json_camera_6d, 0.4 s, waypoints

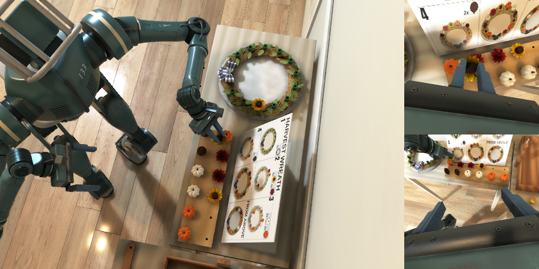R -318 99 1265, 77 12 63, 18 91 -39, 110. L 59 7 1512, 49 62 61, -61 75 -28, 22. Base. Camera 2336, -2 -36 -93
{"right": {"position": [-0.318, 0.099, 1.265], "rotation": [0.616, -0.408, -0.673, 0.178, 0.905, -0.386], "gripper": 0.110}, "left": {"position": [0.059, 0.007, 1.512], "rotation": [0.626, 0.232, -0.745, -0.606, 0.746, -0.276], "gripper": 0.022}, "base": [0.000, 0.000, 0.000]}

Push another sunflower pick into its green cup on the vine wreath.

{"right": {"position": [-0.318, 0.099, 1.265], "rotation": [0.617, -0.408, -0.673, 0.177, 0.905, -0.387], "gripper": 0.110}, "left": {"position": [0.150, -0.109, 1.559], "rotation": [0.702, 0.119, -0.702, -0.453, 0.835, -0.313], "gripper": 0.016}, "base": [0.000, 0.000, 0.000]}
